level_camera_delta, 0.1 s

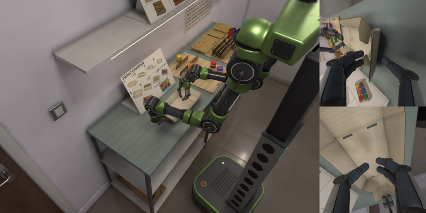R 138 1127 1123, -10 97 -23, 62 -12 -77, 15, tips 0 -17 146, 12 15 147, -12 15 147. L 11 1135 960, 44 69 57, -42 72 -55, 40, tips 0 29 145, 12 -28 146, -12 -28 147. Base. Camera 2062, -1 74 68, 100 2 0

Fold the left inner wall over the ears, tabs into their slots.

R500497502514473506501t500500500i500500500m500500500 L500501500500500500501t500500499i500501500m500501500 B500500500
